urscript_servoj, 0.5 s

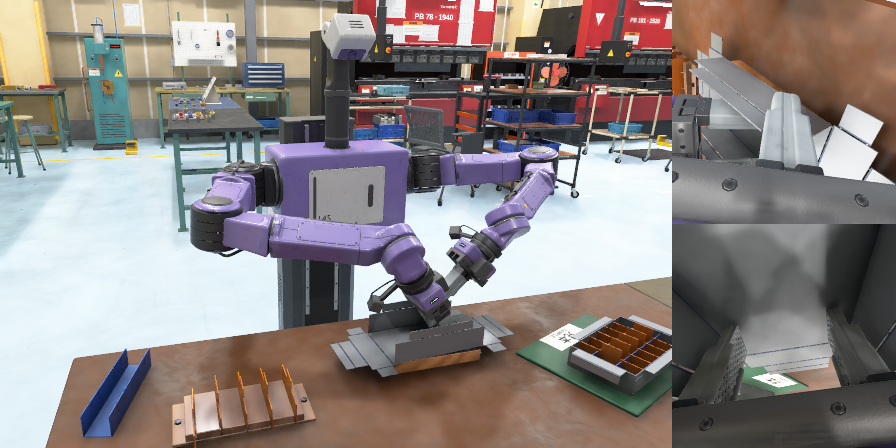R joints 91 26 85 93 -57 -68 -10, 500 54 49, 0 51 -86, -100 0 0, 68. L joints 106 63 67 120 -39 -53 53, 429 90 77, 0 -71 -70, -1 70 -71, 0. Torso joints 635. Base. Camera 1256 -462 560, -88 34 -32, 35 94 2
servoj([1.5849, 0.4535, 1.4846, 1.6151, -0.9913, -1.1784, -0.1729]) # right
rq_move(71) # right
servoj([1.8548, 1.0996, 1.1734, 2.0979, -0.6768, -0.9237, 0.9193]) # left
rq_move(255) # left
set_torso([0.635])
set_base([0.000, 0.000, 0.0000])

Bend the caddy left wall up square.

servoj([1.5677, 0.4428, 1.4667, 1.6118, -1.0193, -1.1616, -0.1720]) # right
servoj([1.8925, 1.2439, 1.1721, 2.0921, -0.6109, -1.0868, 0.8841]) # left
set_torso([0.634])
set_base([0.000, 0.000, -0.0007])
